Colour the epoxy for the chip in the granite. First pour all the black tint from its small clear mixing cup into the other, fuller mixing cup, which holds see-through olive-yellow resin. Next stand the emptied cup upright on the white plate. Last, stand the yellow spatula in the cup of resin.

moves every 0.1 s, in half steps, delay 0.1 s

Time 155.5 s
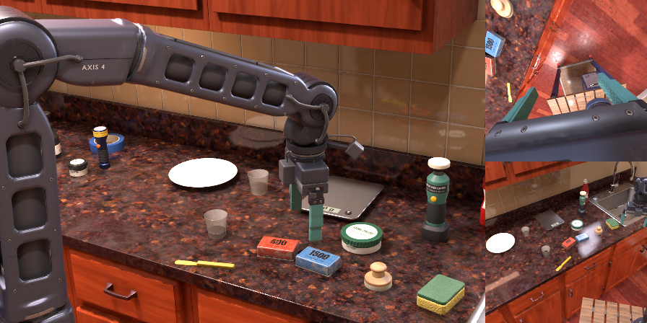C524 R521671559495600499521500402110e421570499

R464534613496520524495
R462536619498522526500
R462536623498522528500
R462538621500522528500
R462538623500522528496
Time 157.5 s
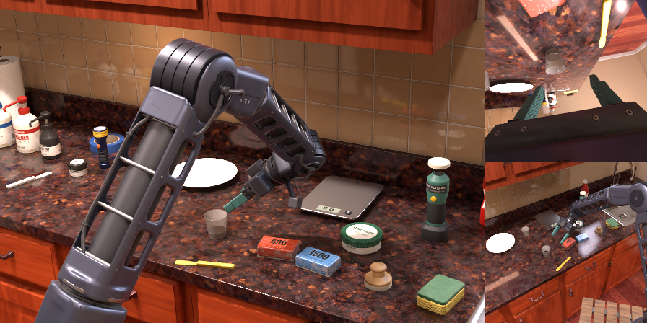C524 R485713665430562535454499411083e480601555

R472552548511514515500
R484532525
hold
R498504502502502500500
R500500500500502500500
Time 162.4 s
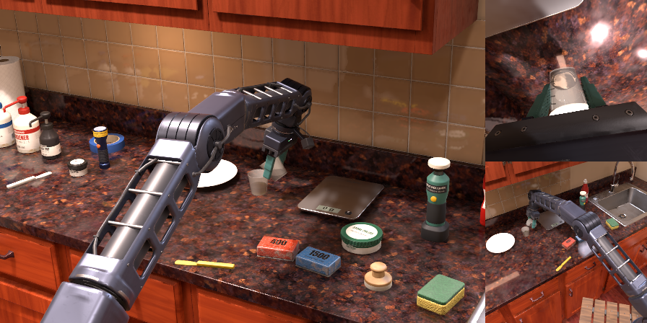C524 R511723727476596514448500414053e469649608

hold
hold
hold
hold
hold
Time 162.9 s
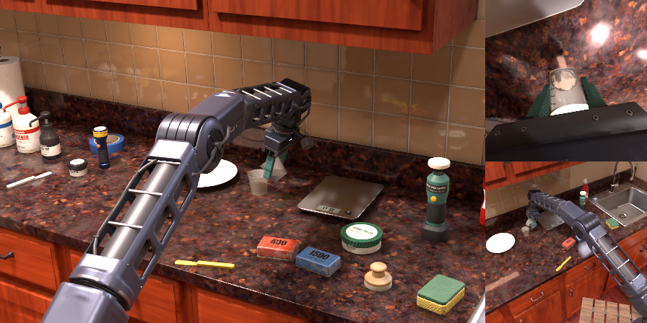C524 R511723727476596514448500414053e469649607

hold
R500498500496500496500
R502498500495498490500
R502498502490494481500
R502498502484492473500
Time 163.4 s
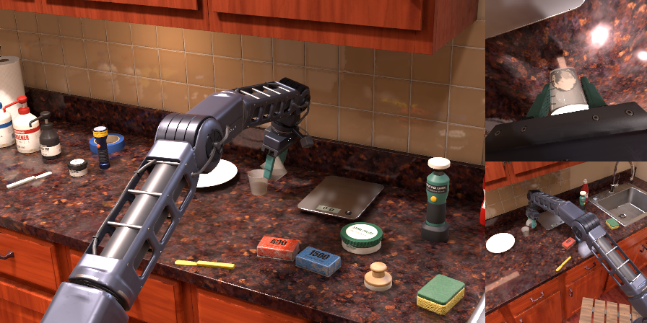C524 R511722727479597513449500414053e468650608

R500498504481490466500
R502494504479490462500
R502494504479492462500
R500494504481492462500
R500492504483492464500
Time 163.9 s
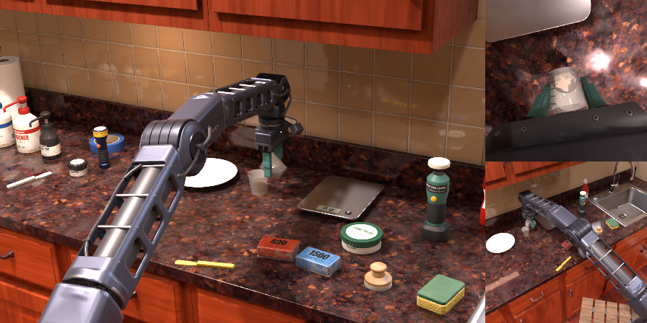C524 R512722727505600497455500411053e456656615

R500492504485490465500
R500492504485492467500
R500490504485492467500
R500490504485492467500
R498490504487490465500
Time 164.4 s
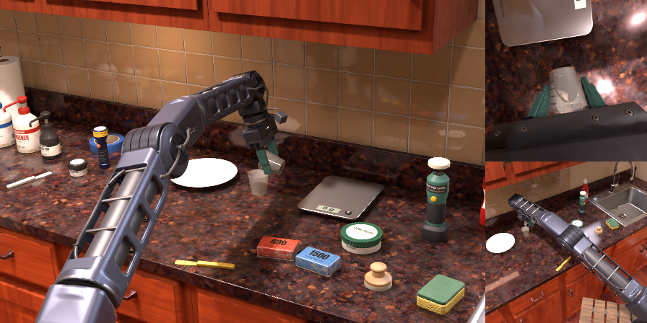C524 R512720728529595487460500408053e448659619

R498490504487492465500
R496488506487492465500
R496490506487492465500
R494488505487492465500
R492488505487490463500
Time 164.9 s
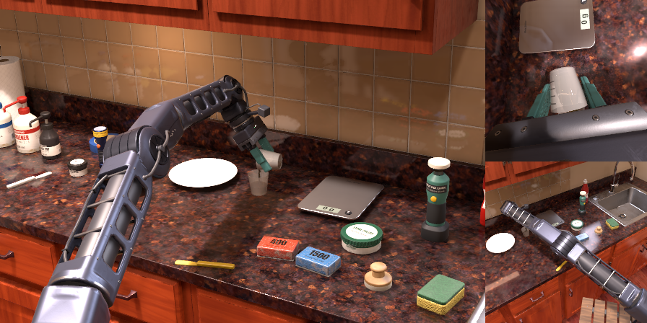C524 R511718729554582481467500406053e438662623

R494490505487490461500
R492488505489490459500
R490490505489490459500
R487488507490490457500
R487490507490490457500
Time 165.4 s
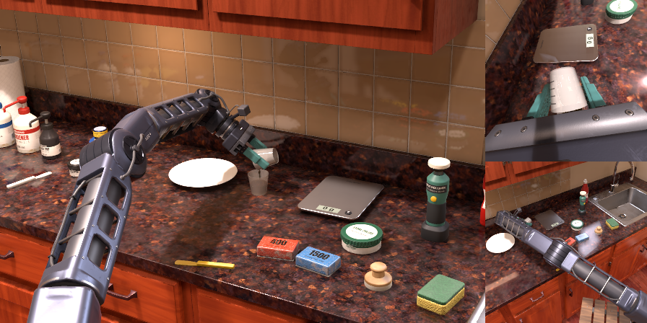C524 R509716730577561479474500404053e424665625

R490490505491492461500
R490492503493492467500
R492492501494494477500
R494496501495496486500
R498498502499498492500
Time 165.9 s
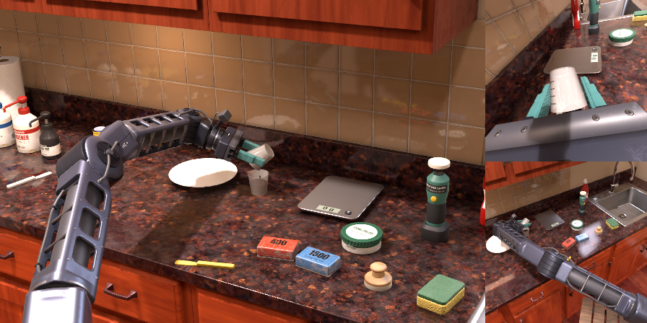C524 R507714732592535482481500402053e411670627

hold
R498498500500500496500
R498500500498500496500
hold
hold
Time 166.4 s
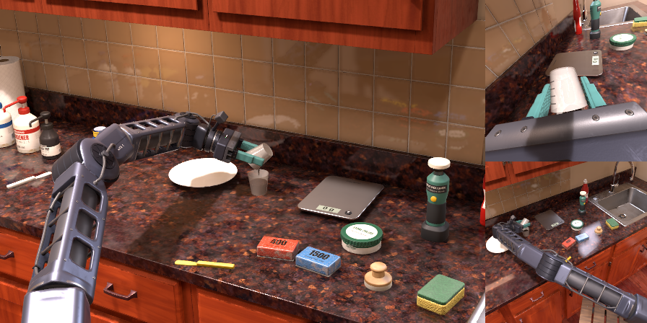C524 R507713732593531482481500402053e410671627

R500498500500498496500
hold
R498498500
R500498500498500496500
hold
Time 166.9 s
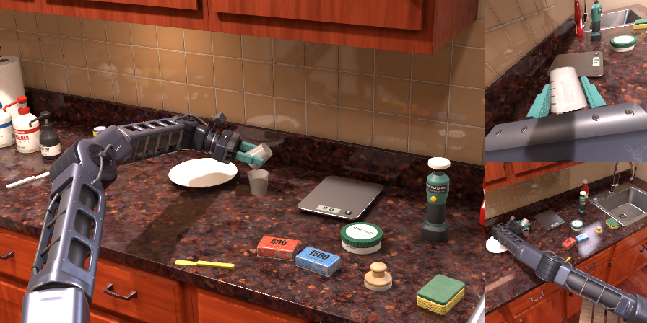C524 R506713732594529483482500402053e408671627

R498500500
R498498500500500498500
R498498500500498496500
hold
R500500500500500496500
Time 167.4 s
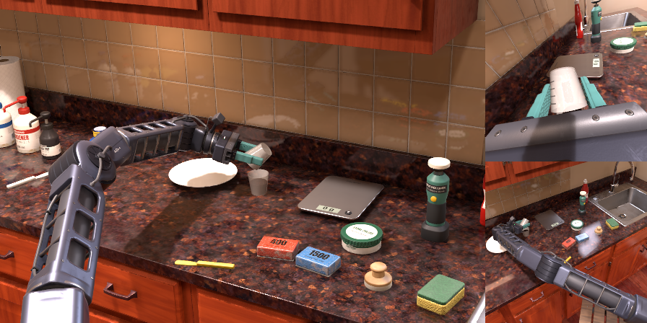C524 R506713732595527483482500402053e408672627

R500500500498500496500
R498500502
hold
R498498500500498498500
R500498500500498496500
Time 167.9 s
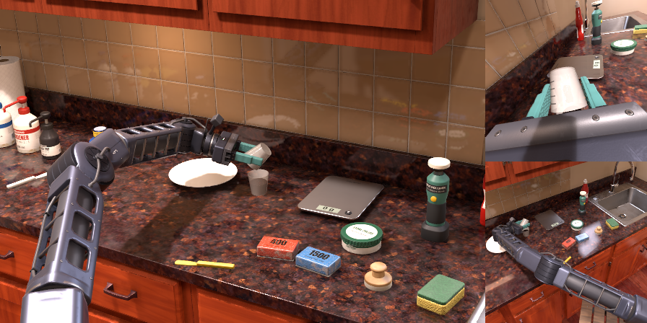C524 R506713732595524483483500402053e407673627

hold
R498500502498500496500
hold
R498500500498500496500
hold
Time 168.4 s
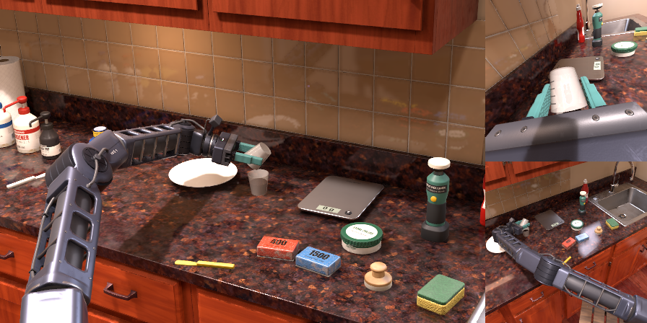C524 R506713732596522484483500401053e406674627

R498500500500498496500
hold
hold
R500498500500500498500
hold
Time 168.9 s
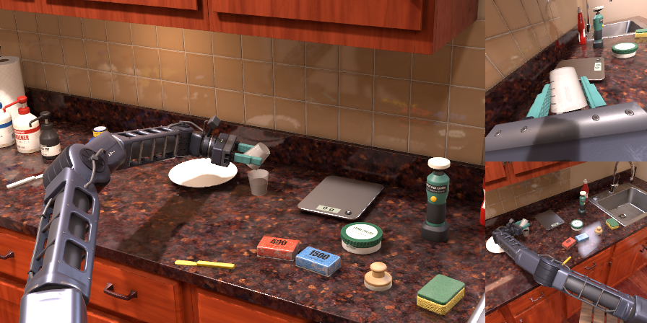C524 R505713732597520485484500401053e404674627

hold
hold
hold
hold
hold
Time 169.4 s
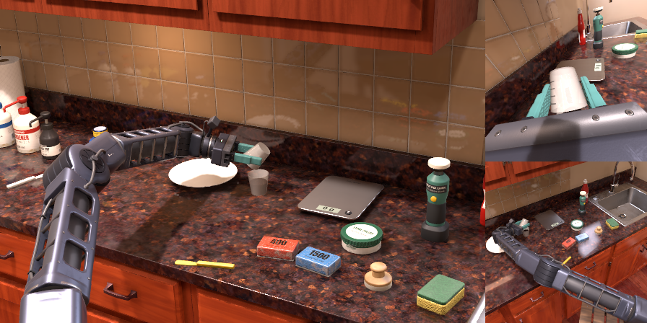C524 R505713732597519484484500401053e404674627

R502500498499502506500
R504500498501502512500
R508500497504506522500
R510504497505506531500
R514502495509508537500
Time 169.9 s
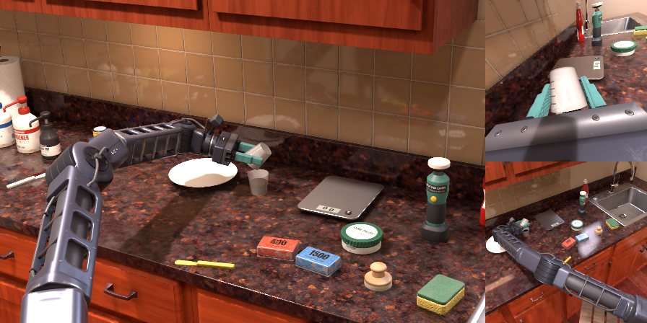C524 R506713732595525483483500402053e407672627

R514504495509510541500
R510504495510510543500
R510506495510510543500
R510504495510510543500
R510508495511510541500
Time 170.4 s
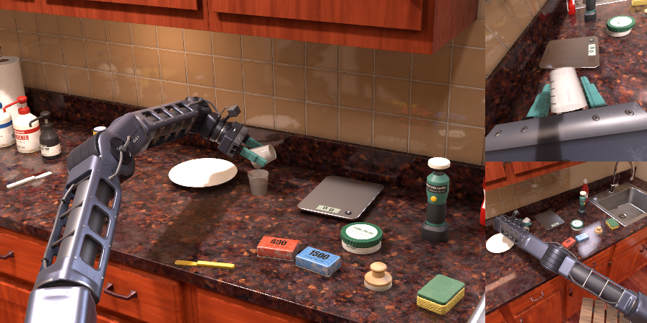C524 R509714731582554480476500403053e420665625

R511504493513510541500
R509506493513510541500
R507506493515510541500
R504508494515510541500
R501502494515510541500
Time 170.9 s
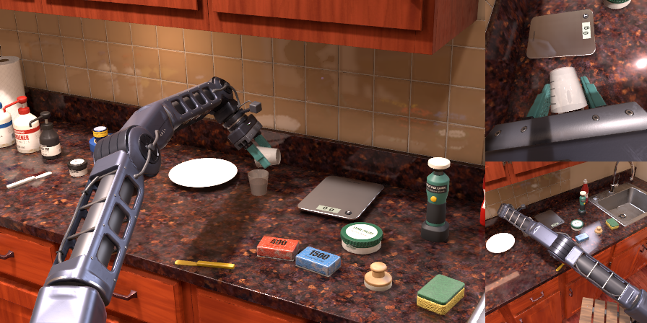C524 R511716729559578480468500405053e435662623

R497500494515510541500
R488492495517512542500
R482490496517512540500
R478488498517512540500
R472488500519512540500
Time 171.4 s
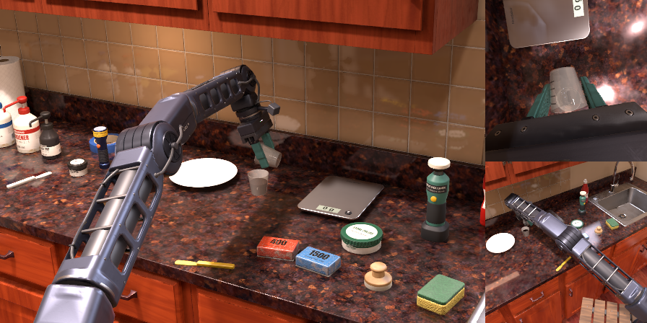C524 R509715728527595488459500409053e448656618

R468488503519514538500
R461488507519514538500
R457490510521512538500
R451492514521512538500
R446494518523512536500
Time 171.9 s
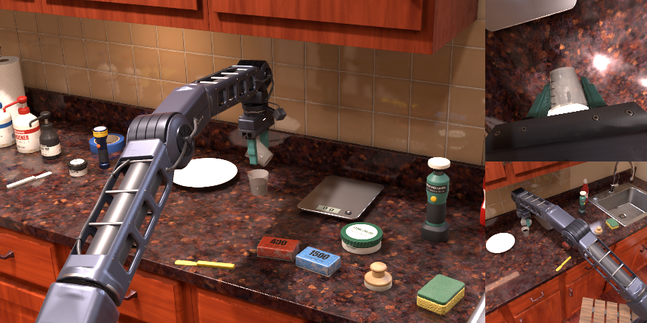C524 R502713729501600500451500413053e454650614

R440498523523512536500
R438498527523512536500
R433500531523512536500
R429504534525512536500
R427506536525514534500
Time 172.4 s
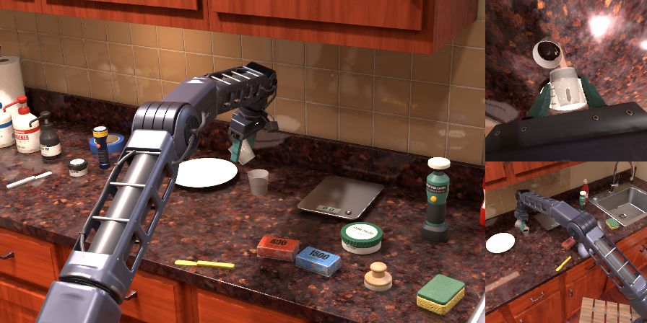C524 R487713735472594520442500418053e458641607

R426514540527514534500
R424516544527514534500
R430522546527512532500
R430526548527512532500e518508498
R434534551530512531500
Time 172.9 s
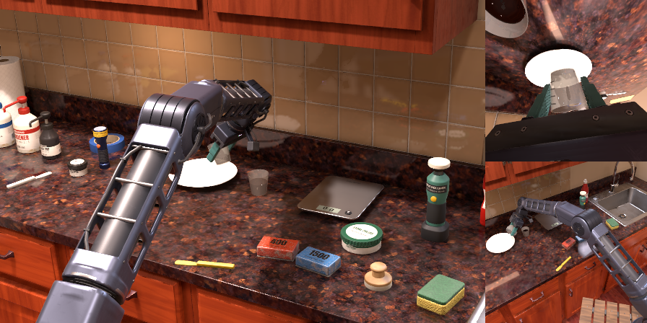C524 R472715744454579540435500424053e461639605

R442540549528512530500
R454552546524510524500
R464562543520508520500
R479560532513506511500
R488554523507504507500
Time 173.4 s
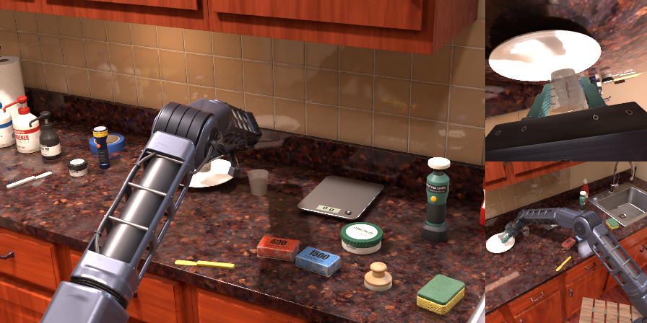C524 R459725754443559557429500430053e467646607

R493534511
R498522504
hold
R502504500
hold
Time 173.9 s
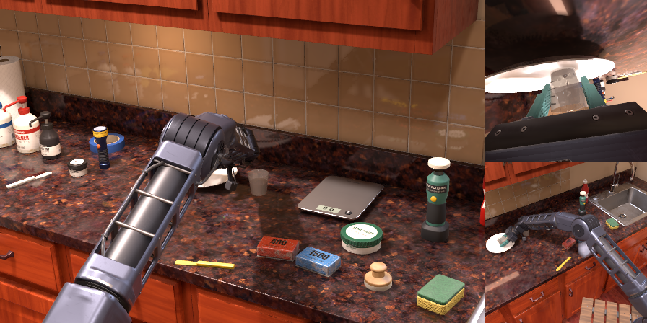C524 R458733757443556560428500431053e469652609

hold
hold
hold
hold
hold
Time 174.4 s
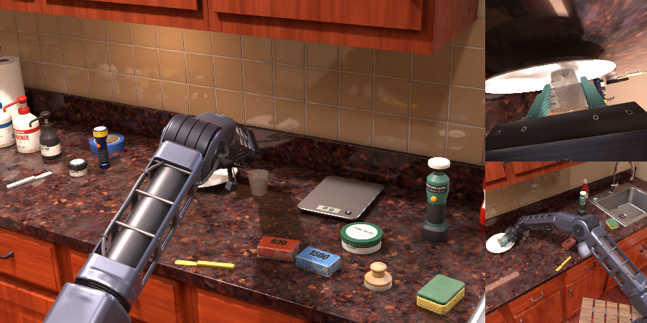C524 R458733757443556560428500431053e469652609

hold
hold
hold
R500500500500500500519
hold
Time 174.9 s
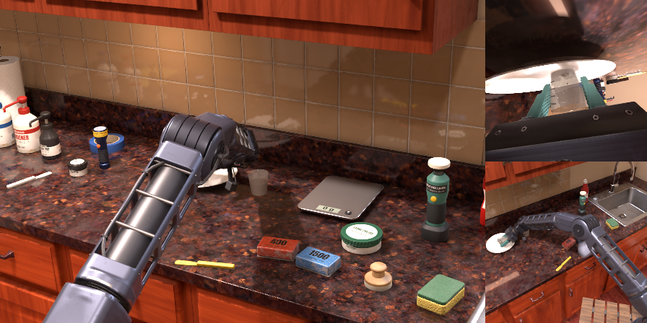C524 R458733757443556560428500431053e469652609

hold
hold
hold
hold
R500496498498500498500
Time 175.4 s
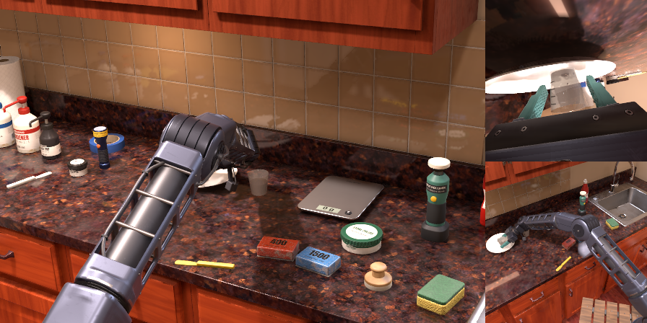C524 R458733757443556560428500431072e469652609

R504488494496500496500
R511474487493500493500
R520456478487500487500
R525444468481498482500
R526442458476494476500
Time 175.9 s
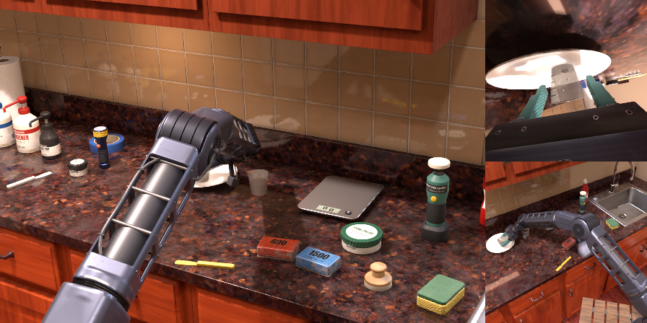C524 R460729755445560558428500431072e467648608

R525452442474490474500
R515466423474484474500
R510480403478482476497
R504488386480480478500
R502492376482482480500
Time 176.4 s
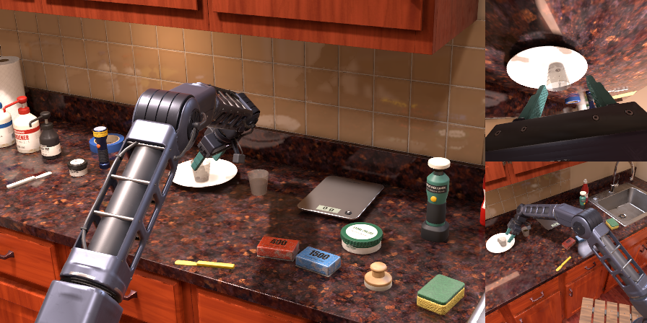C524 R464720741454579541434500425072e458634603

R501496372484482481500
R501498370485484483497
R501498370487486483500
R505498370489486485497
R505500370489486485500
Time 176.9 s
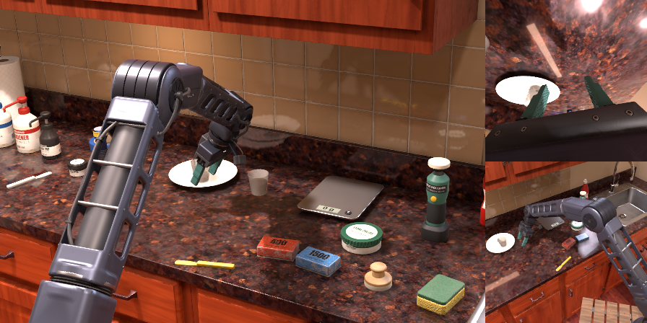C524 R465719713462589526444500417066e452614589

R507502370489486485497
R505502372489488483500
R509502372489488483497
R509502372491488485500
R513506371491486485497
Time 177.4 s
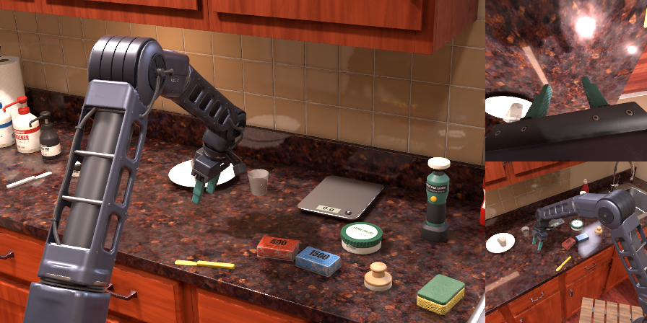C524 R466719682472595515453500412057e445597571

R513508373491486483500
R515510373490486481497
R519514375490484479500
R522524379490484477500
R525538392490482475500
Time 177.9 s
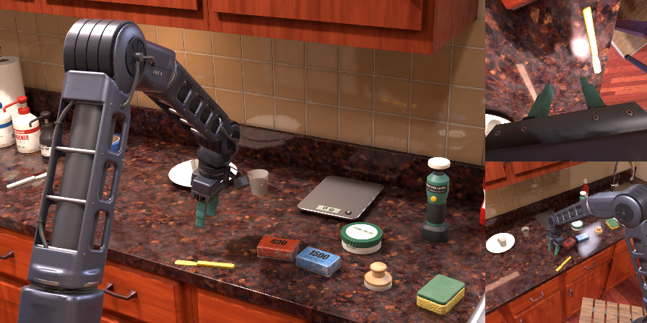C524 R470721656483598508461500408051e441588559

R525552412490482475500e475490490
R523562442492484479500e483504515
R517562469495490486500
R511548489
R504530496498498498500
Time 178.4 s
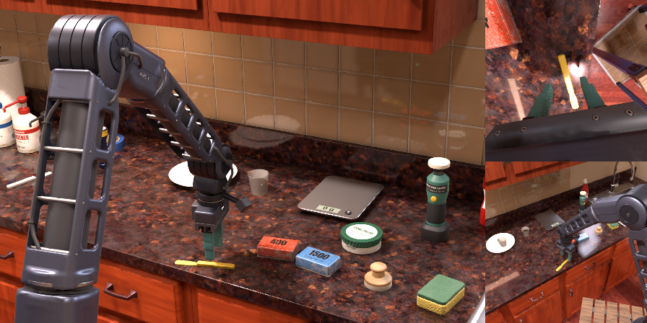C524 R475732638499600501473500404051e437586557

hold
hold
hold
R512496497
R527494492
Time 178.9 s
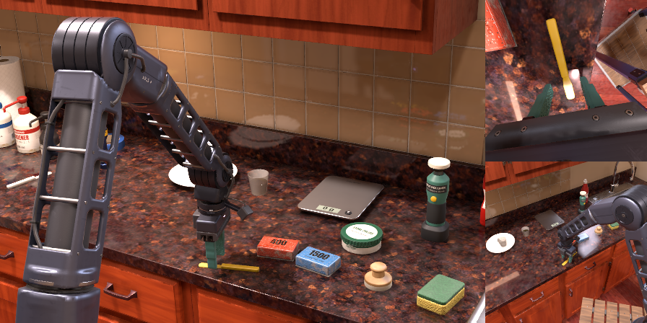C524 R475736638500600500474500403051e437588559

R549494486
R564498481
R564504481
R547506486
R527506492
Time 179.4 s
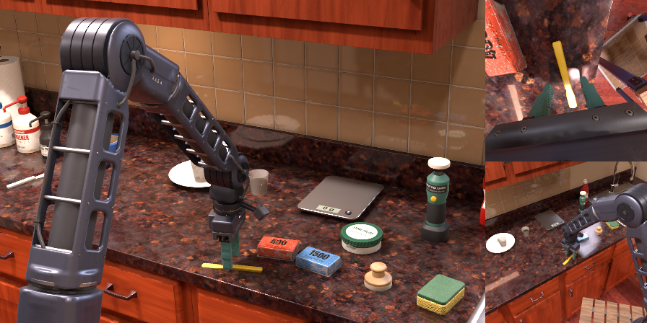C524 R487736635499600500474500403051e443588558

R512502497
hold
hold
hold
R504502498
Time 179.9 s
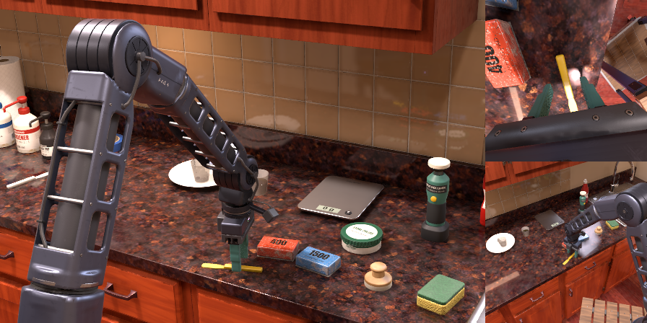C524 R489736634499600500474500403051e443589559

R508504499500498498487
R512508497
R512514497500500500479
R510516497
R504514498
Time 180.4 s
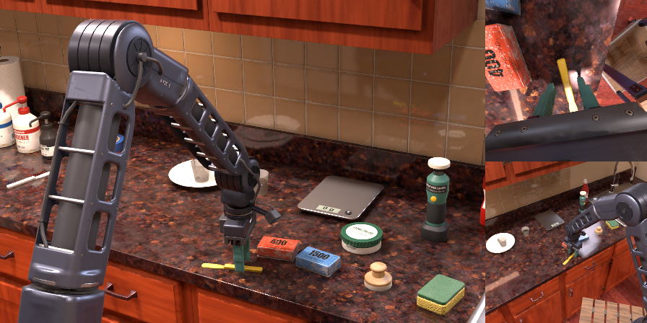C524 R491738634500600500474500403030e444589559

R500508498
hold
R500500500
R500500500500500500480
hold
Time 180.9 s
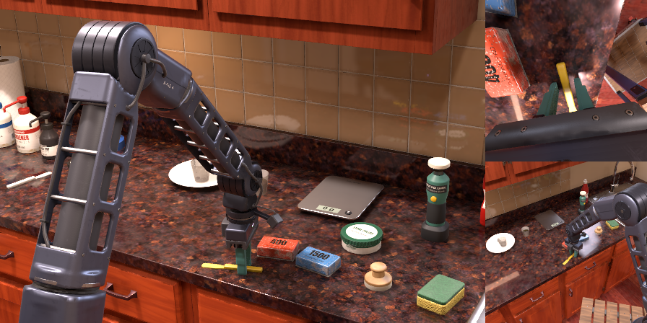C524 R491740633500600500474500403030e445590560

R500500500
hold
hold
hold
R500496502
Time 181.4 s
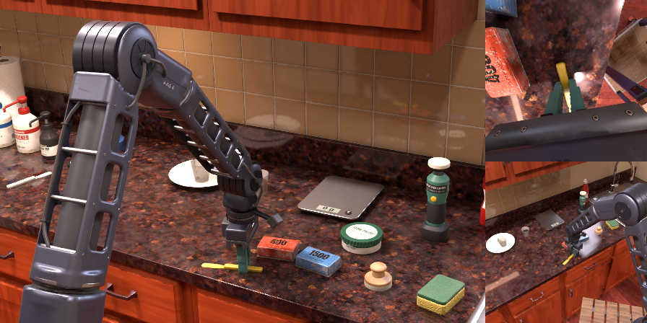C524 R491740633500600500474500403013e445590560

R503486508500498498500
R507470517499498494500
R513450537497496486500
R519434558496494480500
R525426580494494473500
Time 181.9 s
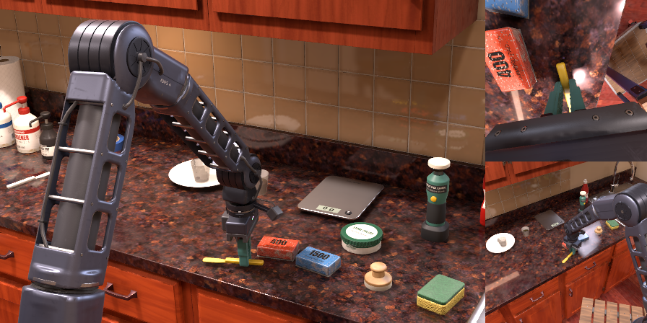C524 R492735636503600499475500403013e443589560

R530428595492492471500
R531434605492492471500
R533442609494492471500
R533448613496494472500
R534452615496494474500
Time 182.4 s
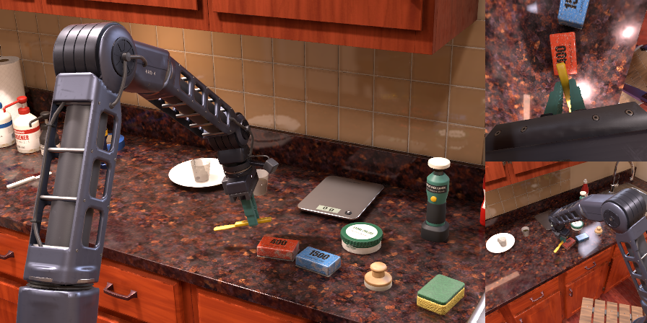C524 R499720657524597495481499402013e435593569

R534456617496494474500
R534458619496492474500
R532462621498492474500
R532464621498492474500
R532466621498492474500
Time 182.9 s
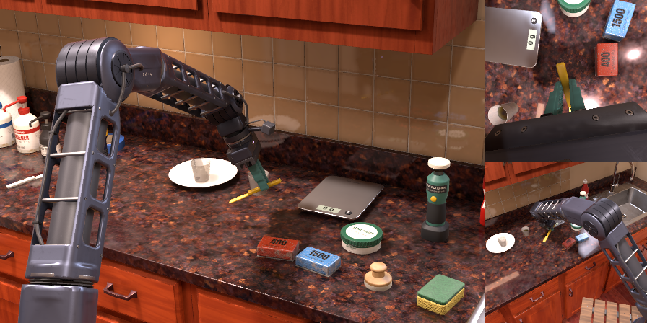C524 R507710683543590494486500401013e431605585

R532468621498492474500
R530468623498492472500
R528470623497492470500
R524472622497492466500
R520476618499490464500
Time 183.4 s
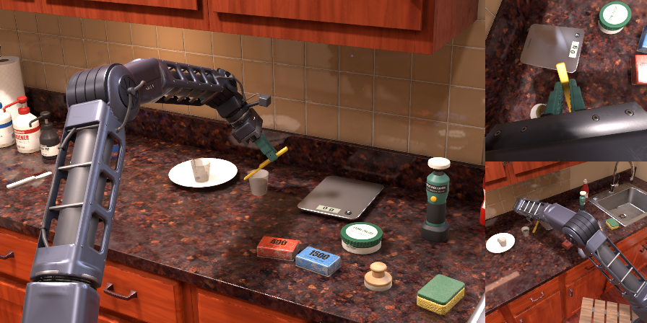C524 R513702711560579495492500400013e430623603

R509480603499490462500
R503484585499490462500
R497490556499490468500
R497494534500492478500
R497496514501496488500
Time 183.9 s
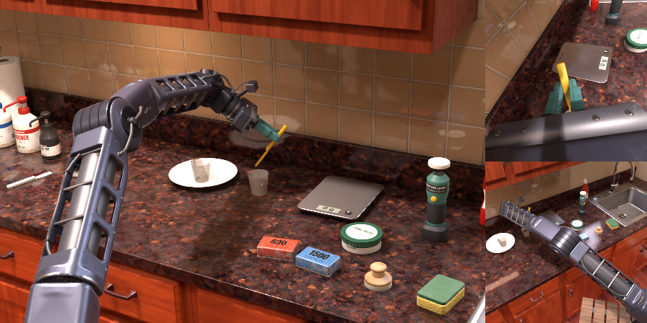C524 R516698732580560499498500400013e426645616

hold
hold
hold
R498506500
R496516500
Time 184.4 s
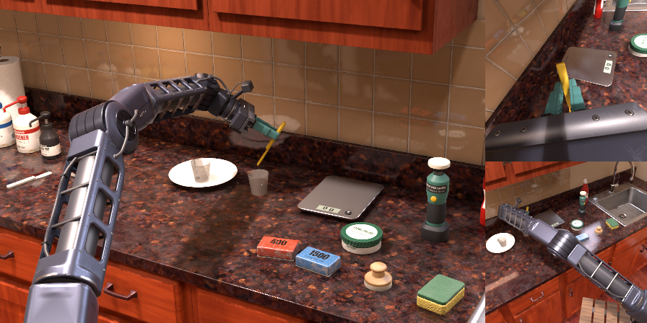C524 R515698734583556500500500400013e424646617

R494532499
R492544499
R490554499
R490556501
R492554501
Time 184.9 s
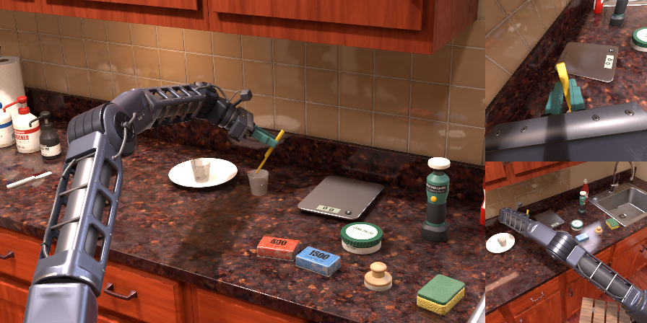C524 R514706734583556500500500400013e422649619

R492548499
R494538499
R494528499
R496520500
R496512500
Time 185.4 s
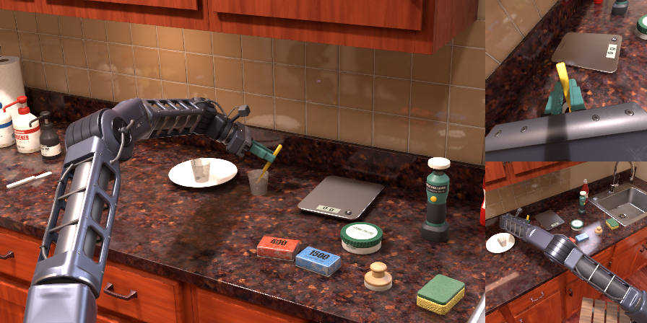C524 R512715734583556500500500400013e421652620

R498506500
R500502500
hold
hold
hold
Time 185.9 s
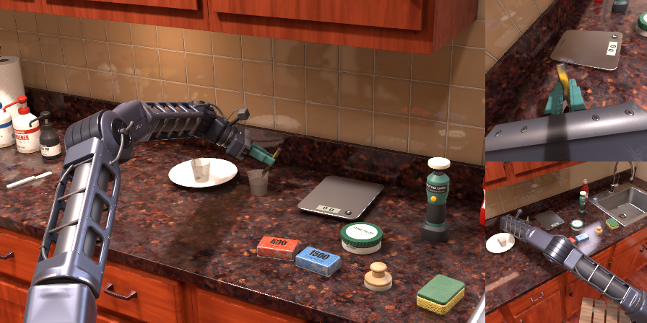C524 R512717734583556500500500400013e421652620

hold
hold
hold
R500500500500500500529
hold
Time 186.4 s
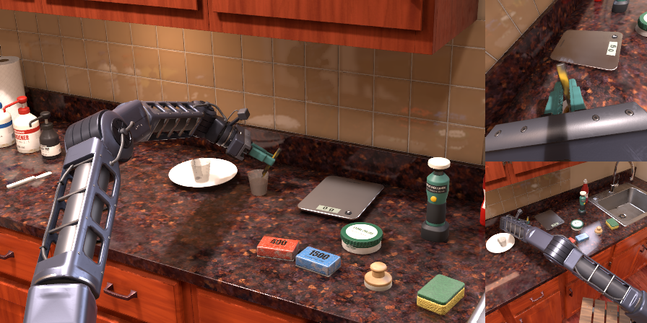C524 R512717734583556500500500400013e421652620

hold
hold
hold
hold
R498498500500500500506
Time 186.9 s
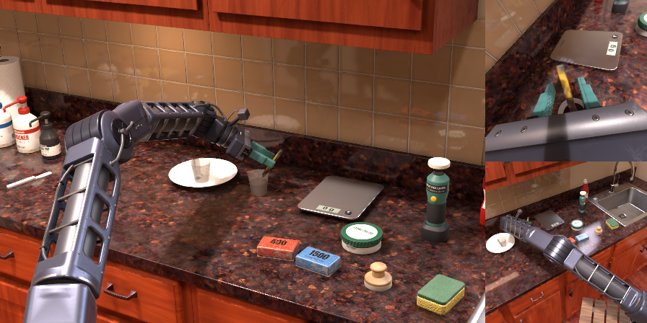C524 R512717734583556500500500400042e421652620

R492492499
R484484499500500500522
R470468499
R458454500500500500520
R452438500
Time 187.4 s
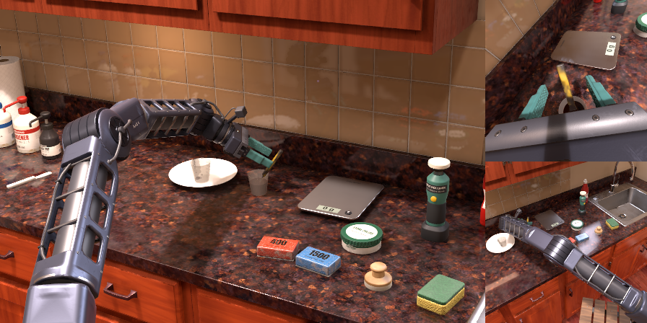C524 R510714734583556500500500400070e419650620

R454428498500500500517
R460424499
R464426501500500500503
R474438500
R484456499
